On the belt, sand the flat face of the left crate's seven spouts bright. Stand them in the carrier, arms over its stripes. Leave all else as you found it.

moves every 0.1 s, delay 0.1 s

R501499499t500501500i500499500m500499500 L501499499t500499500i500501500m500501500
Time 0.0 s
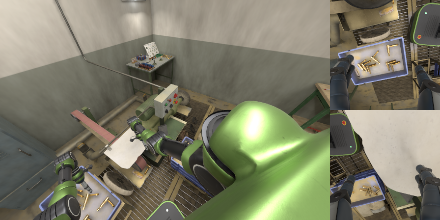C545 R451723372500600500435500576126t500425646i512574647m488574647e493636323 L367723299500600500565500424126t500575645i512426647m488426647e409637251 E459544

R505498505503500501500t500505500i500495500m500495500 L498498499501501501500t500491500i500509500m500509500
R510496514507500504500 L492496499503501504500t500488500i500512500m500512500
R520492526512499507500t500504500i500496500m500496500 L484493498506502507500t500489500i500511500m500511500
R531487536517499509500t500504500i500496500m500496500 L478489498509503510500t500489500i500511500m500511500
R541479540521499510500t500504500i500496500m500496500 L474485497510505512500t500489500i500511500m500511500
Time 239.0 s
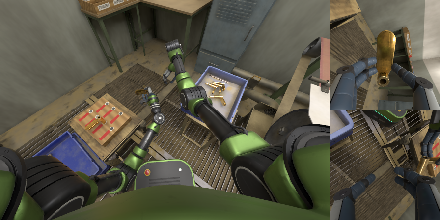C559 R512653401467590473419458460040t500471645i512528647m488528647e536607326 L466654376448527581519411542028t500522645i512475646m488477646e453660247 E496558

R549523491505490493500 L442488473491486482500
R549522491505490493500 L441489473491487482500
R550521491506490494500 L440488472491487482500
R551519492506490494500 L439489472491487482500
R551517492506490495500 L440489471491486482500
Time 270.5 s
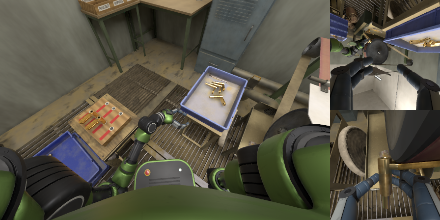C559 R661699277540576551579499439020t500482644i512520646m488518646e566660244 L533652322594535501498503600051t500534645i512467646m488467646e443660232 E496558

hold
hold
hold
hold
R499495499
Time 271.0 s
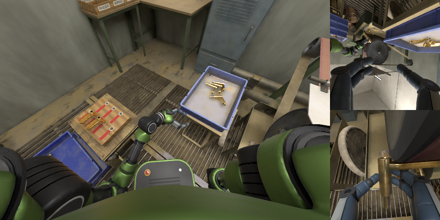C559 R661699277540576551579499439020t500482644i512520646m488518646e566660244 L533652322594535501498503600051t500534645i512467646m488467646e443660232 E496558

hold
hold
hold
hold
hold
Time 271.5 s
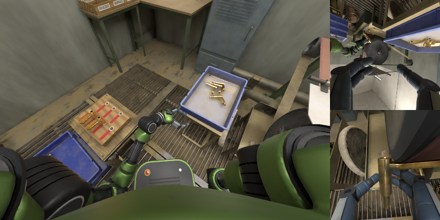C559 R660698277540576551579499439020t500482644i512519646m488518646e566660244 L533652322594535501498503600051t500534645i512467646m488467646e443660232 E496558

hold
hold
hold
hold
hold
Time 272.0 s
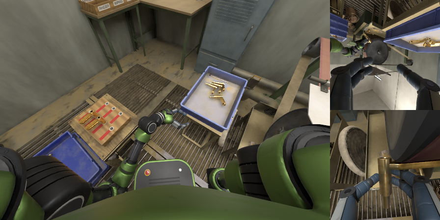C559 R660698277540576551579499439020t500482644i512519646m488518646e566660244 L533652322594535501498503600051t500534645i512467646m488467646e443660232 E496558

hold
hold
hold
hold
hold
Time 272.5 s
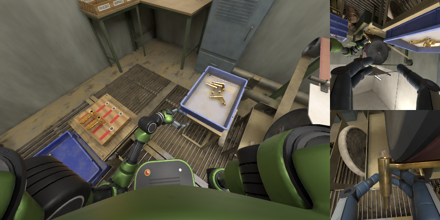C559 R660698277540576551579499439020t500482644i512519646m488518646e566660244 L533652322594535501498503600051t500534645i512467646m488467646e443660232 E496558

hold
hold
hold
hold
hold
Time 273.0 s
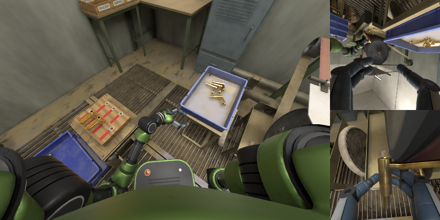C559 R660698277540576551579499439020t500482644i512519646m488518646e566660244 L533652322594535501498503600051t500534645i512467646m488467646e443660232 E496558

hold
hold
hold
hold
hold
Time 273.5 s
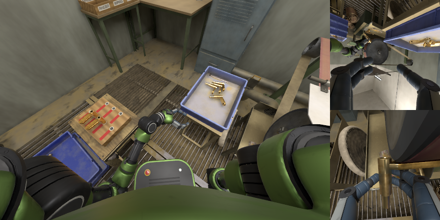C559 R660698277540576551579499439020t500482644i512519646m488518646e566660244 L533652322594535501498503600051t500534645i512467646m488467646e443660232 E496558

hold
hold
hold
hold
hold
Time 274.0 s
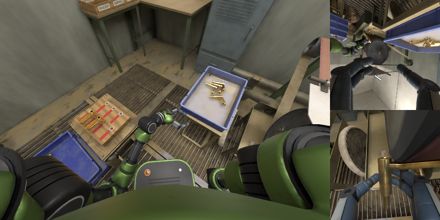C559 R660698277540576551579499439020t500482644i512519646m488518646e566660244 L533652322594535501498503600051t500534645i512467646m488467646e443660232 E496558

hold
hold
hold
hold
hold
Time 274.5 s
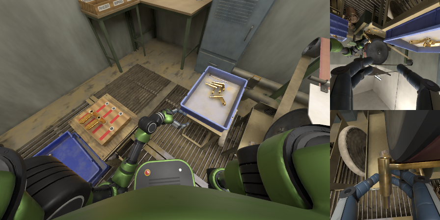C559 R660698277540576551579499439020t500482644i512519646m488518646e566660244 L533652322594535501498503600051t500534645i512467646m488467646e443660232 E496558

hold
hold
hold
hold
Rt500526489i500471485
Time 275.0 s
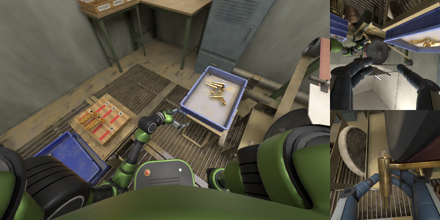C559 R660698277540576551579499439020t500482644i512519646m488518646e566660244 L533652322594535501498503600051t500534645i512467646m488467646e443660232 E496558

hold
hold
hold
hold
R500496499
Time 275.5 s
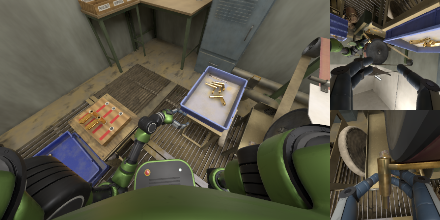C559 R660698277540576551579499439020t500481645i512519646m488517645e566660244 L533652322594535501498503600051t500534645i512467646m488467646e443660232 E496558

hold
hold
hold
hold
hold
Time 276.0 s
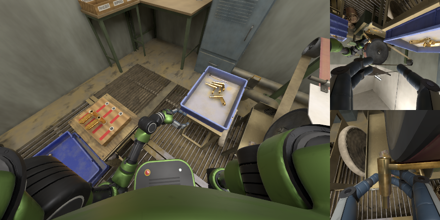C559 R661698277540576551579499439020t500481645i512519646m488517645e566660244 L533652322594535501498503600051t500534645i512467646m488467646e443660232 E496558

hold
hold
hold
hold
Rt500528488i500473486m500477490
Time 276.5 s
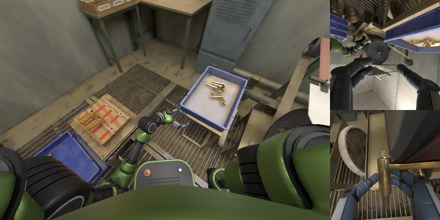C559 R661698277540576551579499439020t500481645i512519646m488517645e566660244 L533652322594535501498503600051t500534645i512467646m488467646e443660232 E496558

R501498501
R502500502
R503502504
R503503504
R503503504
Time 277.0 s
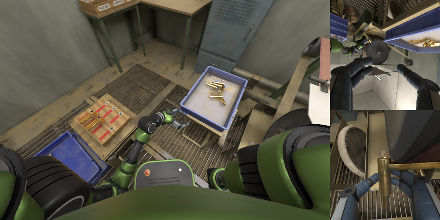C559 R661700277540576551579499439020t500481645i512519646m488517645e567660244 L533652322594535501498503600051t500534645i512467646m488467646e443660232 E496558

R503503504
R503503504
R503503505
R504503505
R504503505
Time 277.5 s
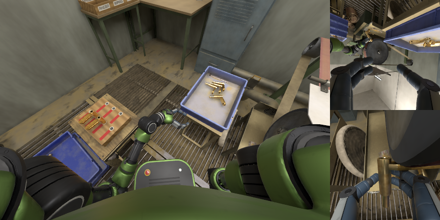C559 R662702279540576551579499439020t500481645i512519646m488517645e568660244 L533652322594535501498503600051t500534645i512467646m488467646e443660232 E496558

R504503504
R503502504
hold
hold
hold
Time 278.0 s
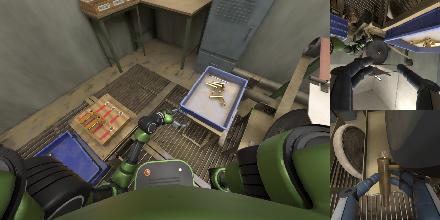C559 R663705281540576551579499439020t500481645i512519646m488517646e569660245 L533651322594535501498503600051t500534645i512467646m488467646e443660232 E496558

R500496500
hold
hold
hold
hold
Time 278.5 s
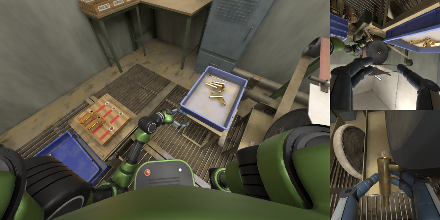C559 R664705281540576551579499439020t500481645i512519646m488517646e569660245 L533652322594535501498503600051t500534645i512467646m488467646e443660232 E496558

hold
hold
hold
hold
hold
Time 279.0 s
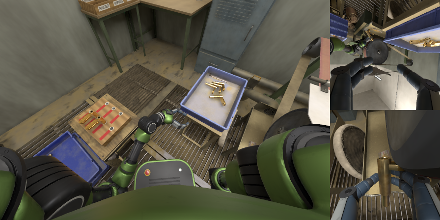C559 R664705281540576551579499439020t500481645i512519646m488517646e569660245 L533652322594535501498503600051t500534645i512467646m488467646e443660232 E496558

hold
hold
hold
hold
hold
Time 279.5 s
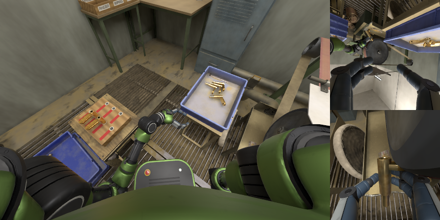C559 R664705281540576551579499439020t500481645i512519646m488517646e569660245 L533652322594535501498503600051t500534645i512467646m488467646e443660232 E496558

hold
hold
hold
Rt500528486
hold
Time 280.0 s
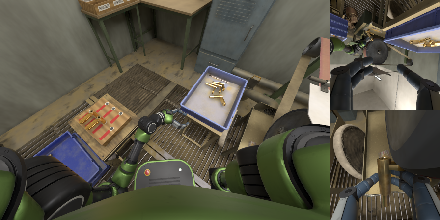C559 R664705281540576551579499439020t500481645i512519646m488517646e569660245 L533652322594535501498503600051t500534645i512467646m488467646e443660232 E496558

hold
hold
hold
hold
hold
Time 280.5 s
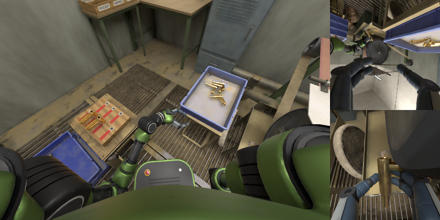C559 R664705281540576551579499439020t500481645i512519646m488518646e569660245 L533652322594535501498503600051t500534645i512467646m488467646e443660232 E496558

hold
hold
hold
hold
hold
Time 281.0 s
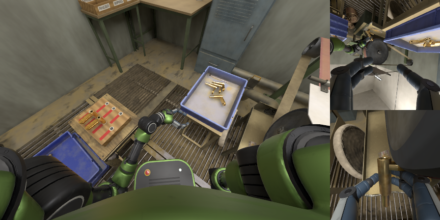C559 R664705281540576551579499439020t500481645i512519646m488518646e569660245 L533652322594535501498503600051t500534645i512467646m488467646e443660232 E496558

hold
hold
hold
hold
hold
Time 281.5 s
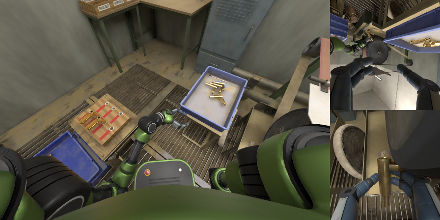C559 R664705281540576551579499439020t500481645i512519646m488518646e569660245 L533652322594535501498503600051t500534645i512467646m488467646e443660232 E496558

hold
hold
hold
hold
hold
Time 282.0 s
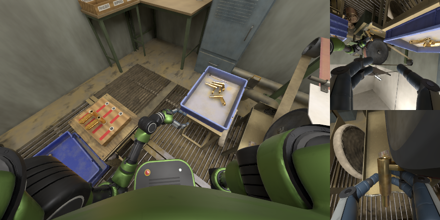C559 R664705281540576551579499439020t500481645i512519646m488518646e569660245 L533652322594535501498503600051t500534645i512467646m488467646e443660232 E496558

hold
hold
hold
hold
hold
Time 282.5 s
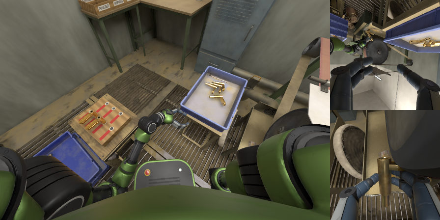C559 R664705281540576551579499439020t500481645i512519646m488518646e569660245 L533652322594535501498503600051t500534645i512467646m488467646e443660232 E496558

hold
hold
hold
hold
hold
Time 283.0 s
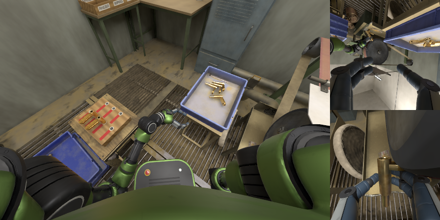C559 R664705281540576551579499439020t500481645i512519646m488518646e569660245 L533652322594535501498503600051t500534645i512467646m488467646e443660232 E496558

hold
hold
hold
hold
hold
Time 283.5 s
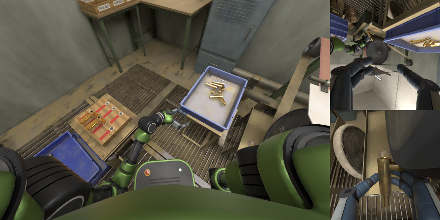C559 R664705281540576551579499439020t500481645i512519646m488518646e569660245 L533652322594535501498503600051t500534645i512467646m488467646e443660232 E496558

hold
hold
hold
hold
hold
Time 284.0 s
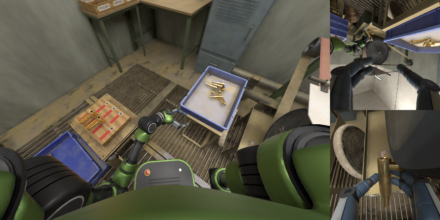C559 R664705281540576551579499439020t500481645i512519646m488518646e569660245 L533652322594535501498503600051t500534645i512467646m488467646e443660232 E496558

hold
hold
hold
hold
hold
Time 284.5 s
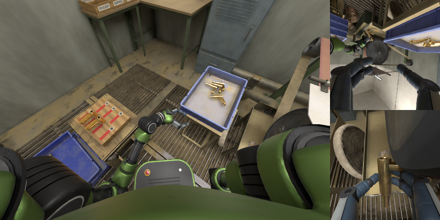C559 R664705281540576551579499439020t500481645i512519646m488518646e569660245 L533652322594535501498503600051t500534645i512467646m488467646e443660232 E496558

hold
hold
hold
hold
hold
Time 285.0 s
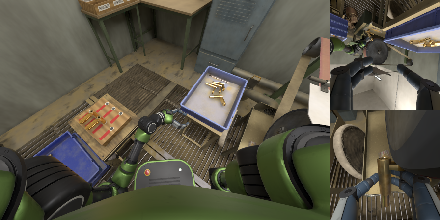C559 R664705281540576551579499439020t500481645i512519646m488518646e569660245 L533652322594535501498503600051t500534645i512467646m488467646e443660232 E496558

hold
hold
hold
hold
hold
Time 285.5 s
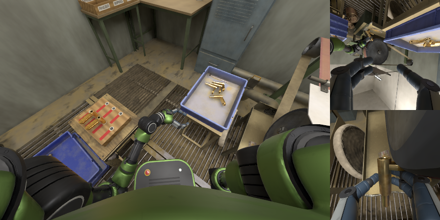C559 R664705281540576551579499439020t500481645i512519646m488518646e569660245 L533652322594535501498503600051t500534645i512467646m488467646e443660232 E496558

hold
hold
hold
hold
hold
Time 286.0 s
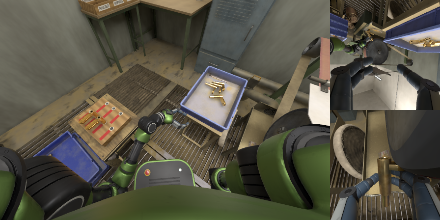C559 R664705281540576551579499439020t500481645i512519646m488518646e569660245 L533652322594535501498503600051t500534645i512467646m488467646e443660232 E496558

hold
hold
hold
hold
hold
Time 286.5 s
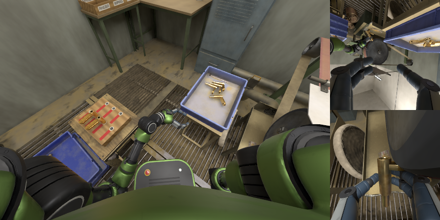C559 R664705281540576551579499439020t500481645i512519646m488518646e569660245 L533652322594535501498503600051t500534645i512467646m488467646e443660232 E496558

hold
hold
hold
hold
hold
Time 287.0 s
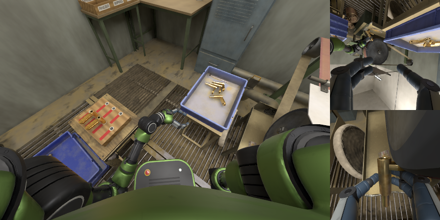C559 R664705281540576551579499439020t500481645i512519646m488518646e569660245 L533652322594535501498503600051t500534645i512467646m488467646e443660232 E496558

R498498498
R497500496
hold
R497500496
hold
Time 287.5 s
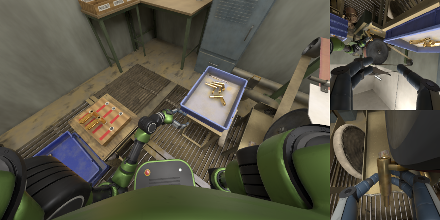C559 R663705280541575552579499439020t500481645i512518645m488518646e569660244 L533652322594535501498503600051t500534645i512467646m488467646e443660232 E496558

hold
hold
hold
R489505496 L498500501502499502500
R477512496t500525489i500476489m500480491 L497500503503498504500
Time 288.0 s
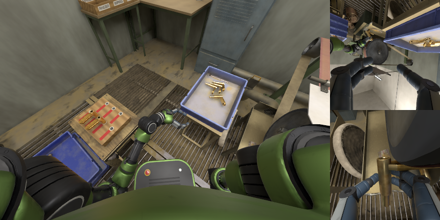C559 R663706280540576551579499439020t500481645i512518645m488518646e568660244 L533652322594535501498503600051t500534645i512467646m488467646e443660232 E496558

R459515503t500522491i500478491m500482493 L496500506506497506500
R448514514499500499500t500520492i500480491m500483493 L495500507507497508500
R447508520497497496500t500519493i500481492m500484494 L494501509508496509500
R455503520494493492500t500518493i500482492m500485494 L493501509509496510500
R469496514492489487500t500517493 L493502510509495511500
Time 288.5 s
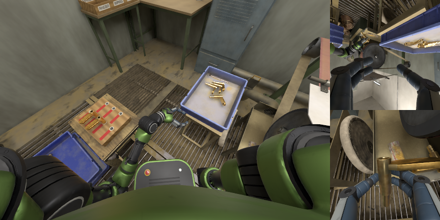C559 R648711283541576551580496440020t500481645i512519646m488518646e555661245 L532652325590543507494495600051t500534645i512467646m488467646e444660232 E496558

R481492509490486484500t500517494i500483493m500486495 L492501510509495511500
R489489504489484483500 L492501510509495511500
R494487502488483483500 L492501510509495510500
R496486502489483483500t500517494i500484493m500487495 L492501510509495510500
R498485502489482483500 L492501510509495510500
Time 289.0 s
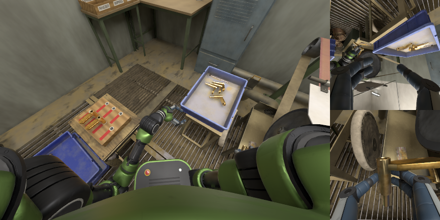C559 R641708287547574549587472458021t500480645i512518646m488518646e545660244 L529653329582554519489482598051t500534645i512467646m488467646e444661233 E496558

R498484503489482483500 L492500510508495510500
R499483503489482483500 L492500510508495511500
R499482505490481484500 L492500511508495511500
R499481506490481484500 L491501511509495511500
R499480507490480484500 L491501511509495510500
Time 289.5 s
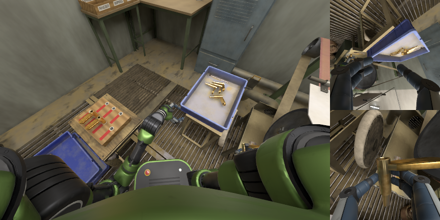C559 R641703288551570550585449485021t500480645i512518645m488518646e543660243 L526654333572562530487470594051t500534645i512467646m488467646e444661234 E496558

R499479508490480484500 L491501511509495510500
R499479510491480485500 L492500511509495510500
R499478511491480485500 L492499511509495510500
R498478513492479486500i500485494 L492499510509495511500
R497477514492479486500 L491500510509495511500
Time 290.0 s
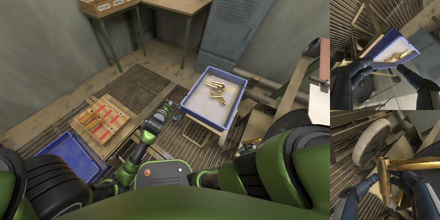C559 R641696292550567555573433514021t500480646i512518645m488517646e543660242 L522655338561567542486457589051t500534645i512467646m488467646e445661235 E496558

R497476516492478486500 L491500510509495511500
R497476519493478486500 L491500510508495510500
R496475521494478486500 L492500510508495510500
R494475523494477487500 L492500510508495511500
R493475525495477487500 L492500510509495511500
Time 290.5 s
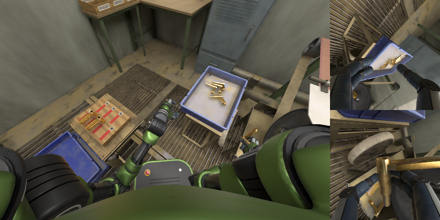C559 R640687299545564562552424540021t500480646i512518645m488517646e546660241 L519655343549569553487446583051t500534645i512467646m488467646e446661236 E496558

R491474527495477487500 L492499510509495511500
R490473530496476488500 L492499510509495511500
R488473533497476488500 L492499510509496511500
R486473536498476489500 L491499510508496511500
R484473538499476489500 L492499510508496510500
